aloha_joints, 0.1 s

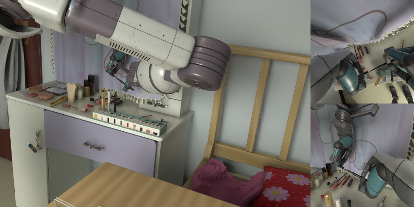R joints 81 57 -89 113 -5 -26 116, 704 -87 139, 25 61 -75, 94 4 34, 0, tips 25 47 134, 27 68 135, 9 56 79. L joints 110 20 -101 84 86 -96 78, 687 14 186, -65 8 -76, -72 -37 58, 0, tips 25 -47 134, 27 -68 136, 9 -55 79. Torso joints 487. Base. Camera -440 -879 551, 82 46 -33, 51 -86 8
[1.915, 0.352, -1.758, 1.460, 1.498, -1.668, 1.366, 0.00, 0.025, -0.047, 0.134, 0.027, -0.068, 0.136, 0.009, -0.055, 0.079, 1.415, 0.989, -1.559, 1.975, -0.088, -0.454, 2.022, 0.00, 0.025, 0.047, 0.134, 0.027, 0.068, 0.135, 0.009, 0.056, 0.079, 0.487, 0.000, 0.000, 0.000]

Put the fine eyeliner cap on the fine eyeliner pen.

[1.910, 0.351, -1.755, 1.459, 1.497, -1.661, 1.367, 0.00, 0.025, -0.054, 0.131, 0.029, -0.058, 0.129, 0.009, -0.055, 0.079, 1.414, 0.989, -1.558, 1.975, -0.088, -0.454, 2.022, 0.00, 0.025, 0.053, 0.131, 0.029, 0.060, 0.129, 0.009, 0.056, 0.078, 0.487, 0.000, 0.000, 0.000]
